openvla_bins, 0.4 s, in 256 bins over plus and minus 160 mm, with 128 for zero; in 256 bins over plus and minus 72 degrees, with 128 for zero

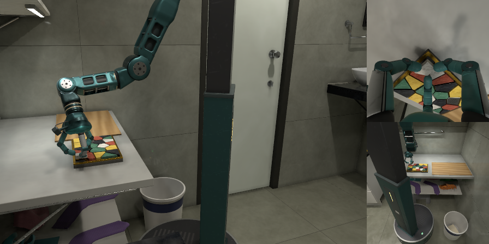R -373 119 1070, -1 95 30, -60 -24 76, 27, tips 0 -23 136, 19 11 137, -18 10 136. Base. Camera 470, 1 -96 -29

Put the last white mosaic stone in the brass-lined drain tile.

128 136 131 130 128 128 22 128 128 128 129 127 128 128 128 128 128 128 128
